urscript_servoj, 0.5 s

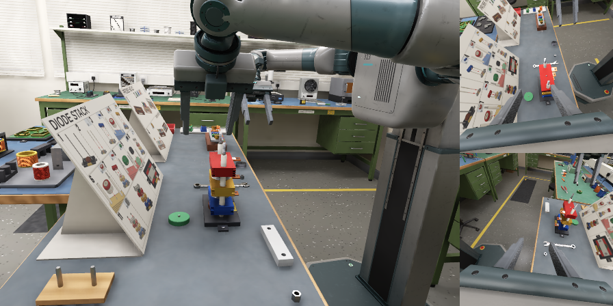R joints 88 61 -95 130 -75 38 -27, 476 -103 187, 7 76 -64, 100 -9 0, 68. L joints 91 44 -85 68 -55 83 -71, 712 245 239, -5 -62 -78, -100 9 0, 76. Torso joints 685. Camera 819 830 365, -25 -93 -29, -97 24 5
servoj([1.5294, 1.0727, -1.6642, 2.2677, -1.3152, 0.6602, -0.4717]) # right
rq_move(120) # right
servoj([1.5926, 0.7597, -1.4782, 1.1785, -0.9657, 1.4506, -1.2456]) # left
rq_move(105) # left
set_torso([0.685])

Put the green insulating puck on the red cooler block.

servoj([1.5295, 1.0736, -1.6646, 2.2699, -1.3164, 0.6597, -0.4706]) # right
servoj([1.3994, 0.6255, -1.4132, 0.7932, -0.9112, 1.3805, -1.4735]) # left
